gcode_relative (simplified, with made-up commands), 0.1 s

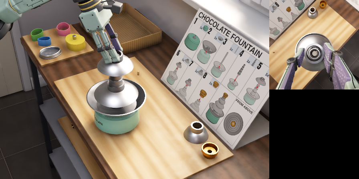R 700 -168 1141, 21 -35 -91, -86 -50 0, 45. Base. Camera 95 -932 1767, 52 58 -62, 74 -67 0

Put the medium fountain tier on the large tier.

G91 G1 X-0.2 Y0.1 Z-7.1 A0.0 B0.0 C0.0 S35.8
